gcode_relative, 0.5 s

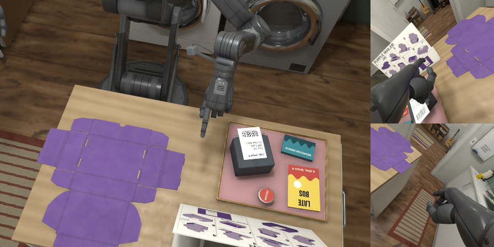R 337 -352 1029, 0 0 -100, 100 0 0, 14, tips 32 61 111, 24 112 122, 4 69 122, -14 70 122, -32 71 113. L 478 379 1006, 0 0 -100, -100 0 0, 0, tips 39 -83 85, 27 -143 96, 5 -30 89, -9 -26 92, -19 -32 97. Base. Camera 1075 361 1988, -48 -5 -87, -19 98 5

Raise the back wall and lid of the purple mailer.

T1 G91 G1 X0.0 Y0.0 Z0.0 A0.0 B0.0 C0.0 S0.0
T1 M100 (thumb) -1.3 12.3 -14.7
T1 M100 (index) 0.3 5.8 -2.6
T1 M100 (middle) -0.2 -18.6 -10.9
T1 M100 (ring) 2.3 -20.0 -9.8
T1 M100 (little) 7.3 -19.5 -4.0
T2 M100 (thumb) -4.2 -0.2 1.2
T2 M100 (middle) -0.1 -2.4 -7.9
T2 M100 (ring) 0.5 0.0 -8.1
T2 M100 (little) 2.2 1.9 -4.7
